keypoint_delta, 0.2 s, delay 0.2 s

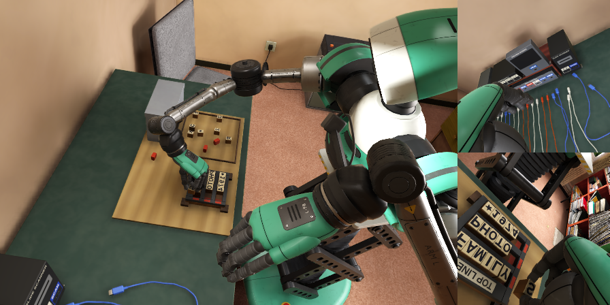R -9 816 582, -6 96 -26, 98 1 -18, 7, tips 15 30 124, 16 61 125, 6 44 69, -9 40 61, -20 40 55. L 107 452 221, 0 100 0, 98 0 19, 96, tips 15 12 123, 21 -106 124, 4 -106 125, -13 -107 122, -28 -104 102. Base. Camera 902, 9 74 67, 99 -12 0

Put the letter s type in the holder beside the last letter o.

R538520504528502493514501506t501512497i501489497m500500495r499501497l500500498 L500500500 B500500500
